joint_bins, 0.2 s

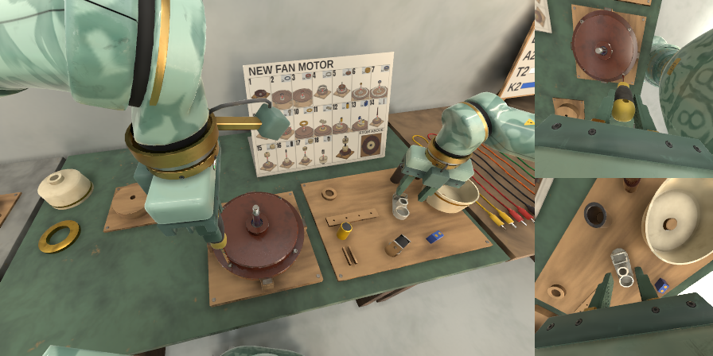R joints 94 55 -95 98 -124 97 31, 509 -311 64, 1 0 -100, -30 -95 0, 39. L joints 108 31 -74 136 151 -120 -110, 297 93 238, 0 -2 -100, -98 -20 0, 31. Torso joints 289. Base. Head 6 50. Camera 163 7 495, 64 6 -77, 10 -100 0

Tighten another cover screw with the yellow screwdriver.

128 128 128 128 128 128 128 89 146 130 111 128 120 150 194 50 128 128 128 128 128 128
